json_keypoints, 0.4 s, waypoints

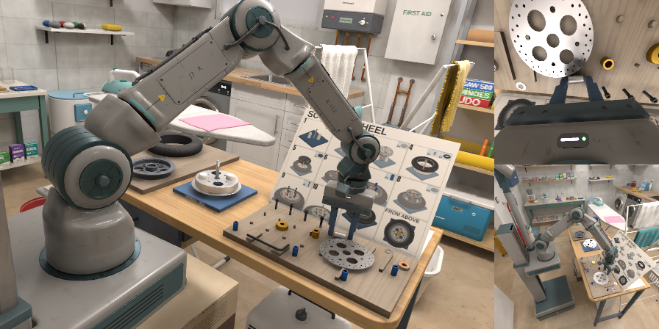R 518 -321 29, 0 0 -100, -11 99 0, 36. Base. Camera -304 -491 482, 82 45 -35, 51 -85 10
{"arm": {"points": [518.1, -320.7, 149.0, 520.9, -348.4, 29.0, 514.7, -292.7, 29.0]}, "base": [0.0, 0.0, 0.000]}

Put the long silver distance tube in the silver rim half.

{"arm": {"points": [518.4, -320.6, 149.0, 519.2, -330.5, 29.0, 517.1, -310.6, 29.0]}}
